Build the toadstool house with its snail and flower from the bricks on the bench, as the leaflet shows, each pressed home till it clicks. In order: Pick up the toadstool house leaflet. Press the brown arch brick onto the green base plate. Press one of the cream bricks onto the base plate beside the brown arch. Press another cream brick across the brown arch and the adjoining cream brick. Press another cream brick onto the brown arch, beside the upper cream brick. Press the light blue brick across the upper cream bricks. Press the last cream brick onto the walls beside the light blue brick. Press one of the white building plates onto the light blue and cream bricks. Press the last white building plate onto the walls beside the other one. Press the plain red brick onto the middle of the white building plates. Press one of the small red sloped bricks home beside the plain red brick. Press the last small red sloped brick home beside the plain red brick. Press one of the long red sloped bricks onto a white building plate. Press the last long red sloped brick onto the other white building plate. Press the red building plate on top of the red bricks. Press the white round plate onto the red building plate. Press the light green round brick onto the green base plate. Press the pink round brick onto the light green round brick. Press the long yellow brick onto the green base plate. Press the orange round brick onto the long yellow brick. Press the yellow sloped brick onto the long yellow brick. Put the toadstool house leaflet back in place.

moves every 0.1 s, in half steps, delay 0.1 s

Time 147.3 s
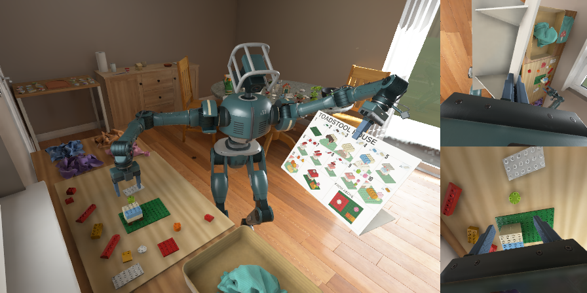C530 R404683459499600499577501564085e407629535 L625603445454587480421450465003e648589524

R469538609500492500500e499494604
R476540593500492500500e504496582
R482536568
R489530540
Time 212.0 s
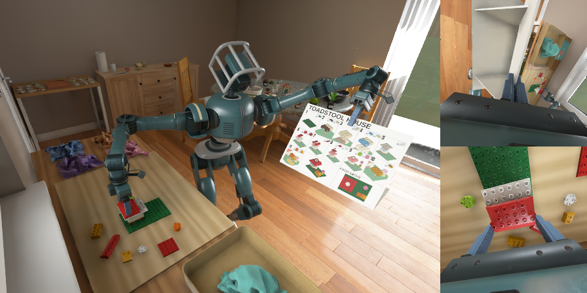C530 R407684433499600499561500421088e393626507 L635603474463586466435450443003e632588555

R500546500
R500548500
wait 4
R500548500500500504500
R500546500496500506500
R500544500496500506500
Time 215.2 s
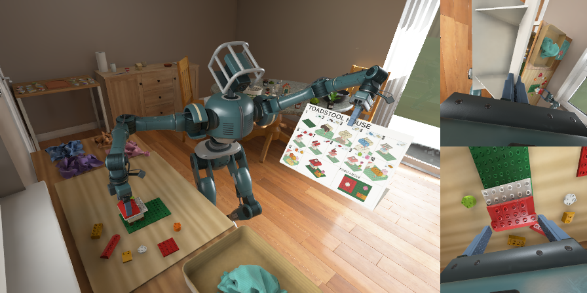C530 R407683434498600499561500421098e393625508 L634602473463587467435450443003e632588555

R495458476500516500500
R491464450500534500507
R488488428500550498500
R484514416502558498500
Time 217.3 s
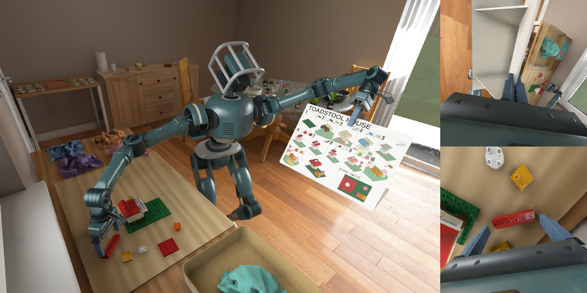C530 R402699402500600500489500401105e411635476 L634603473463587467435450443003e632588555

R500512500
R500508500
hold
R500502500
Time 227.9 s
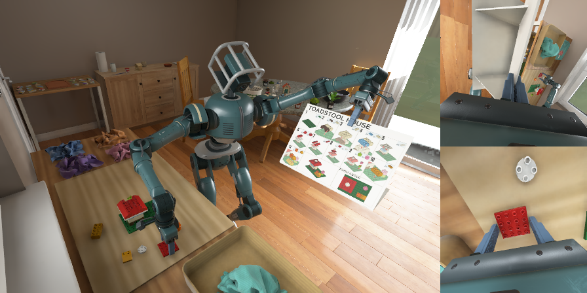C530 R456704403500600500444500583065e419636468 L634603473463587467435450443003e632588555

R500500500500500500480
hold
hold
hold
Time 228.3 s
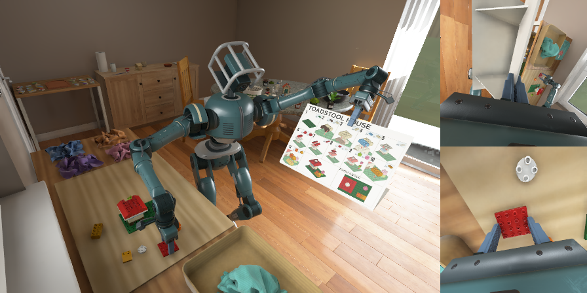C530 R456704403500600500444500583057e419636468 L634603473463587467435450443003e632588555

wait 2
R500482500
R496460502
R482438514
R461426531500498500500
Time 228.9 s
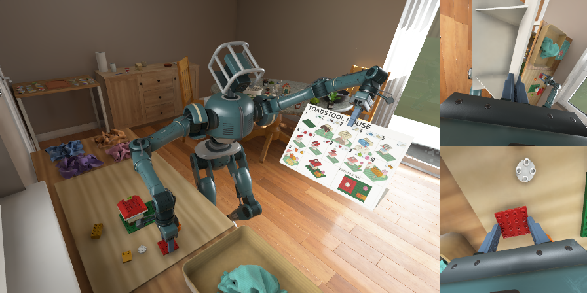C530 R456700403500600500444500583057e419635469 L634603473463587467435450443003e632588555

R439424551500496500500
R422428564
R412438572502496500500
R408442574502496498500
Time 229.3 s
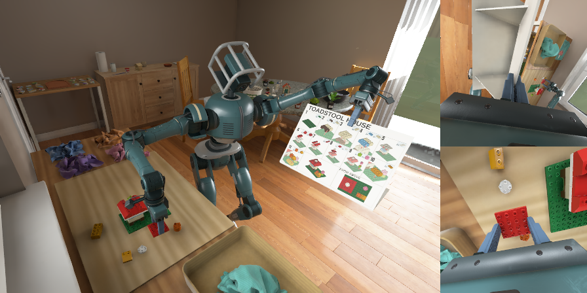C530 R442683415500600499443501582057e404630484 L634603473463587467435450443003e632588555

R406448576502496498500
R406454576502496500500
R414474570502496500500
R427498560500496500500e472500573
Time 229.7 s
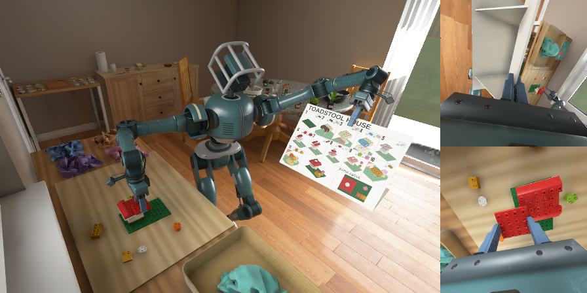C530 R424674428500600500440500580057e396627498 L634603473463587467435450443003e632588555

R451520539
R476530517
R492526506
R498516502
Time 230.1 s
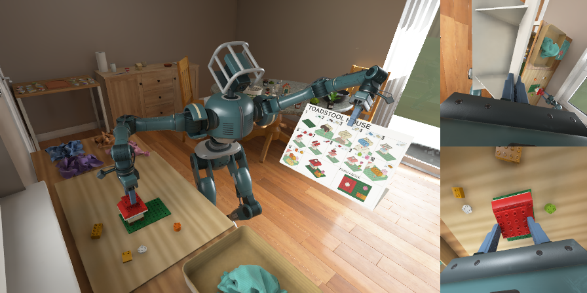C530 R413676437500600500439501579057e392627510 L634603473463587467435450443003e632588555

R500508500
R500504500
R500502500
hold
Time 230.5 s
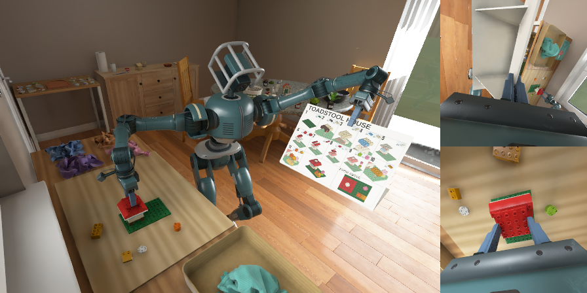C530 R413678437500600500439500579057e392627510 L634603473463587467435450443003e632588555

hold
R500508500502500500500
R498514500
R500516500
R500510500
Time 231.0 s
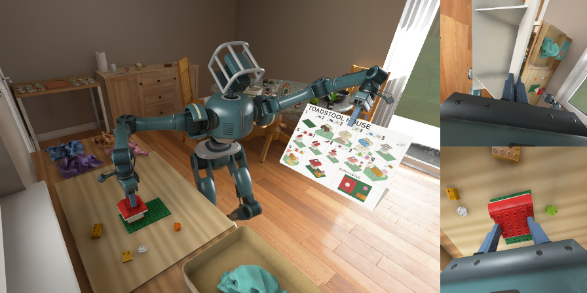C530 R413680437500600501439500579057e392627510 L634603473463587467435450443003e632588555

R498506500
hold
hold
R498508498
R498520498
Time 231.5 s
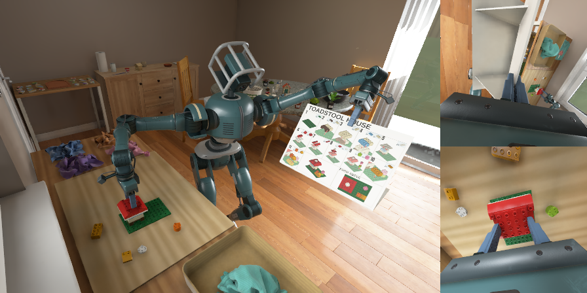C530 R413681437500600500439500579057e392627510 L634603473463587467435450443003e632588555

R498534500
R498540500498500498500
R498542500494500494500
R498542500
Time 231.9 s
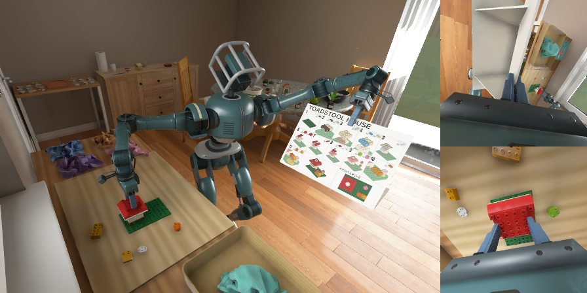C530 R413682438502600497439503579057e392626511 L635603474463586466435450443003e632588556

R498540500502498498500
R498540500508498504500
R498540500514500508500
R498538500514500506500
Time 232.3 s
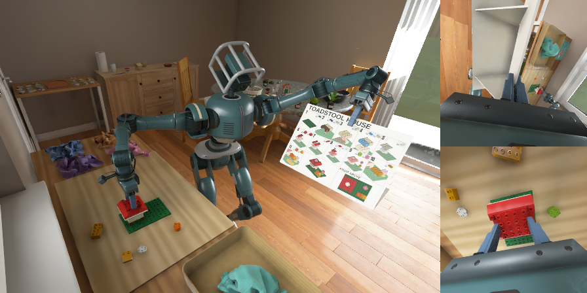C530 R413682437500600500439500579057e393627510 L635603474463586466435450443003e632588555

R498538500508500504500
R498538500502500500500
R498538500496500494500
hold
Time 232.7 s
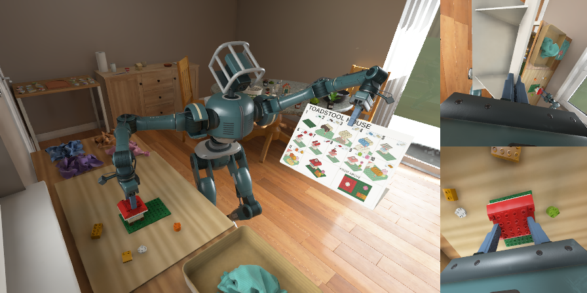C530 R413682437500600500439500579057e393627509 L635603474463586466435450443003e632588555

R498538500500500498500
hold
hold
R498518500
R498502500502500498510
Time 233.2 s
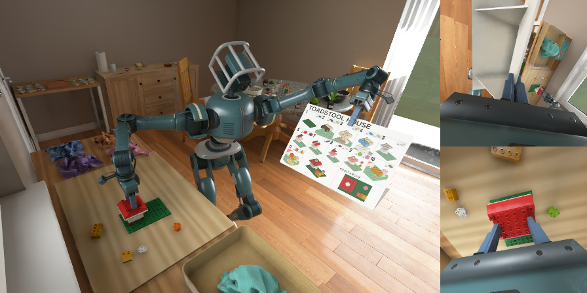C530 R413682437500600499439501579057e392626510 L635603474463587467435450443003e632588555

R498498500
hold
hold
hold
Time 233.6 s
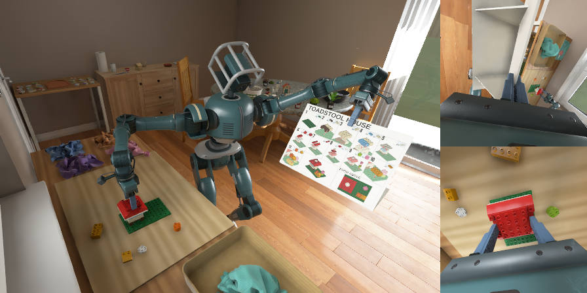C530 R413682437501600500439500579067e392626510 L634603473463587467435450443003e632588555

hold
R500484500
R502466496500498500500
R515464472500490500500
R529476443500480500474
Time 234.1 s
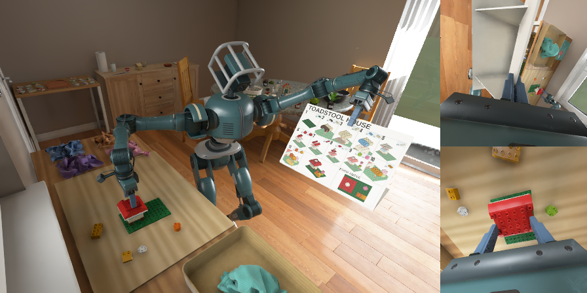C530 R413678437501600500439500579067e392626510 L634602473463587467435450443003e632588555

R540506417500474502500
R546536405500470502500
R548556403500468500500
R548560403498468500500
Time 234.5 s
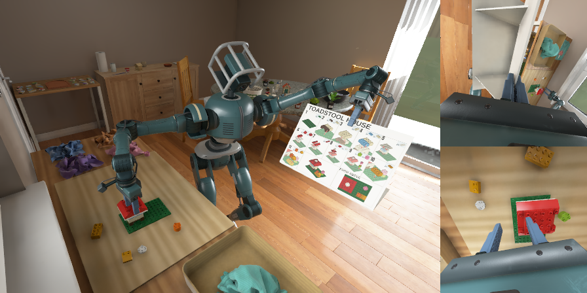C530 R421679422500600501426500567046e398628494 L634603473463587467435450443003e632588555

R542558413498470500500
R536554427498476502500e554512433
R523546449498484502500e541508457
R515534468498490500500
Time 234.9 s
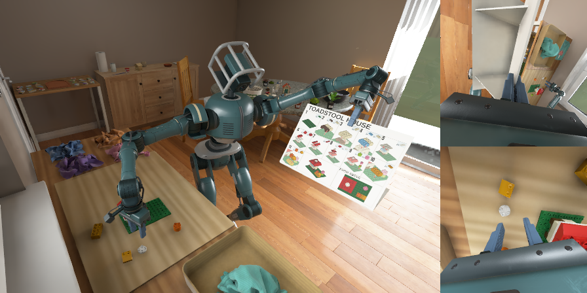C530 R430691404500600501413500550041e411632476 L634603473463587467435450443003e632588555

R506526486
R502516496498498500500
hold
R498504500
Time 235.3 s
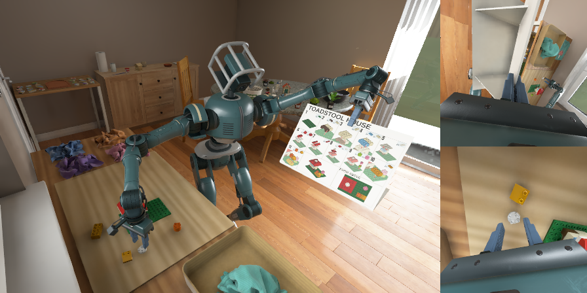C530 R432696399500600500411500546041e414633472 L634603473463587467435450443003e632588555

hold
R500502500
hold
hold
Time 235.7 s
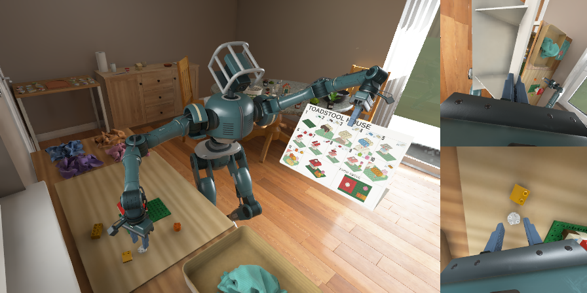C530 R432697399500600500411500546041e414633473 L634603473463587467435450443003e632588555

hold
R500514502500498500500
R500526502
R500532502
R500530500500500500493
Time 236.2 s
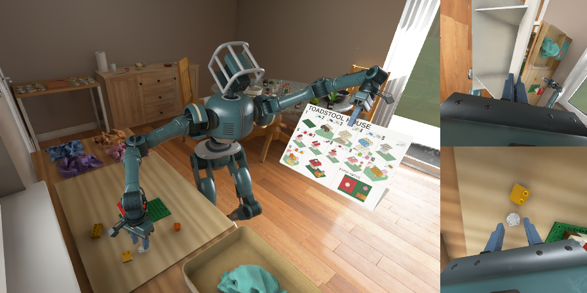C530 R432700400500600500411500545041e414634473 L634603473463587467435450443003e632588555

R500522500
R500510500
R500504500
hold
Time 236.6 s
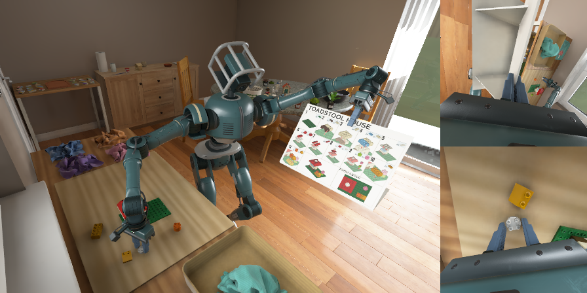C530 R432704400500600500411500545034e415635472 L634603473463587467435450443003e632588555

R500500500500500500480
hold
hold
hold
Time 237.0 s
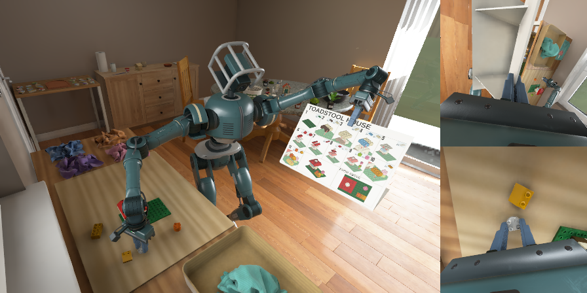C530 R432704400500600500411500545025e415635472 L634603473463587467435450443003e632588555

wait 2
R500482500
R498458504
R489432522500506500500
R479416543500514500500
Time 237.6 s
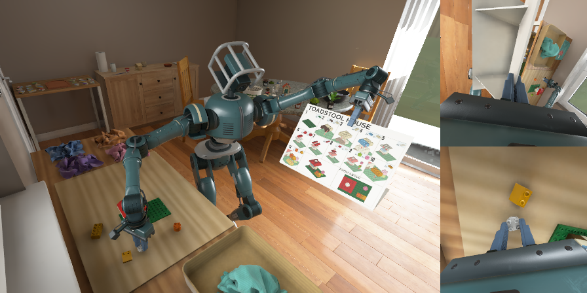C530 R432700400500600500411500545025e414634473 L634603473463587467435450443003e632588555

R464412569500524500500
R456416589502530498500
R449422603502534498500
R449430605502536500500
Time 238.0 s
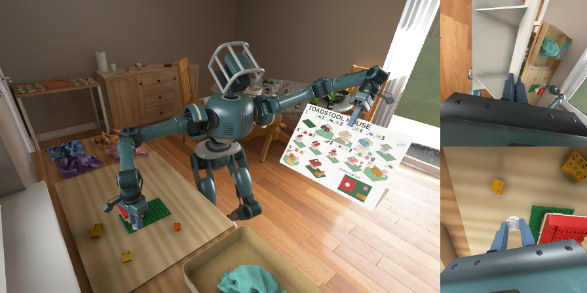C530 R424680416500600499420501561025e400629491 L634603473463587467435450443003e632588555

R452452599502534500500
R458476587502528500500e466498587
R471508559502520500500
R483528532
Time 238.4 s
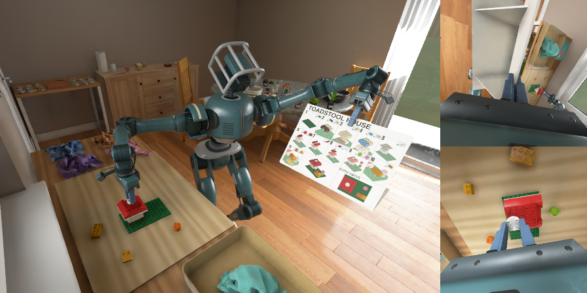C530 R415672433500600499435500576025e394627505 L634603473463587467435450443003e632588555

R494528512502504500500
R498518504
R500510500
hold
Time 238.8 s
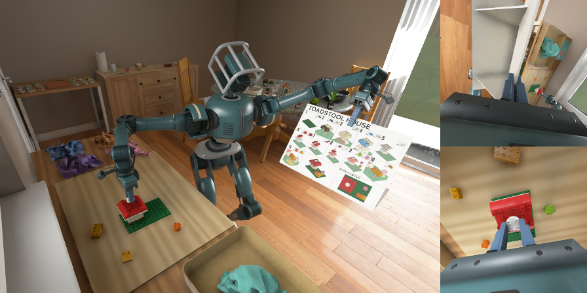C530 R413677438500600500439500579025e392627510 L634603473463587467435450443003e632588555

hold
R500500500
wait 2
R500506500500500498500
R500512500
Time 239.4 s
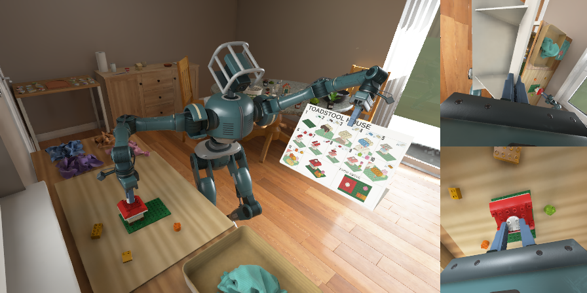C530 R413677437500600500438500579025e392627510 L634603473463587467435450443003e632588555

R500512500
R500510502
R498506502498500500500
R498504500
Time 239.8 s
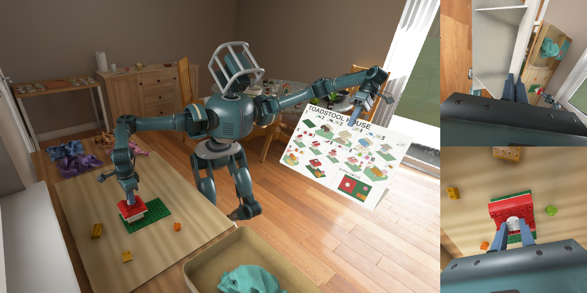C530 R413680438500600500439500579025e392627510 L634603473463587467435450443003e632588555

hold
R500506498
R500512498
R500520500
R500522500
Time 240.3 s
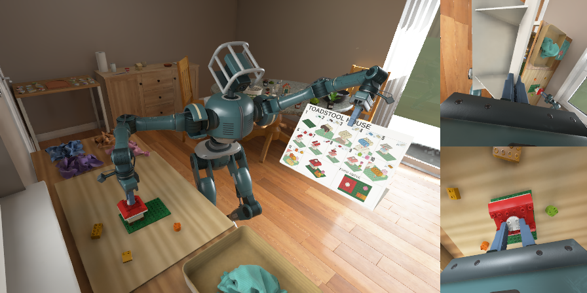C530 R413680438500600499439501579025e392627511 L634603474463587467435450443003e632588555

R500518500
R498520500
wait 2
R500510500
R500502500502500500510
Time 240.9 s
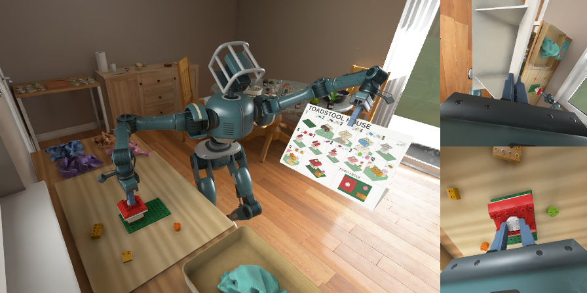C530 R413680438500600499439501579025e392627511 L634603474463587467435450443003e632588555

R500500500
hold
hold
hold
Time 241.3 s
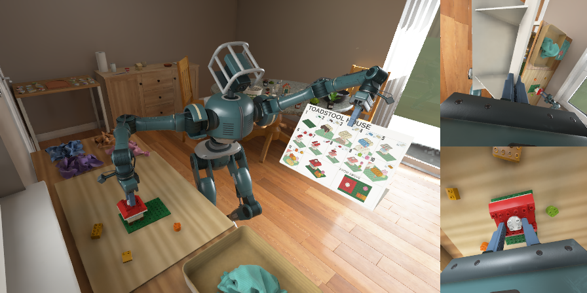C530 R413680438500600499439501579035e392627511 L634603473463587467435450443003e632588555

hold
R500488500
R500476500
R500460500
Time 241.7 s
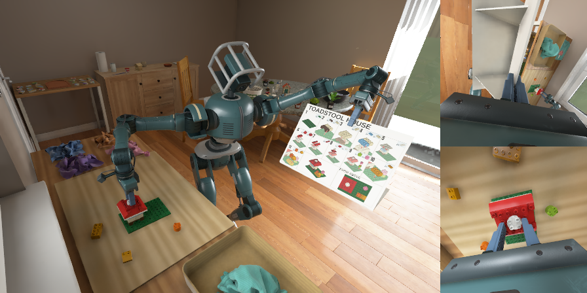C530 R413679438500600500439501579035e392627510 L634603473463587467435450443003e632588555

R500452500500500500507
R500458500
R500472500
hold
